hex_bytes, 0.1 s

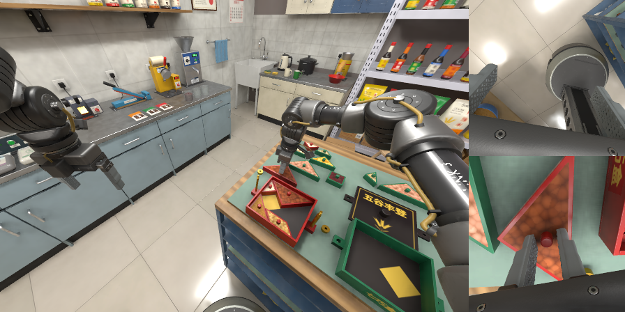R 220 516 497, 0 100 0, -50 0 -87, 24. L -364 328 260, 0 100 0, 100 0 0, 110. Base. Camera 572, 0 66 75, 100 0 0

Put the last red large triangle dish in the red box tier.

8097FA804800800800FF6800800800800800800000800800800
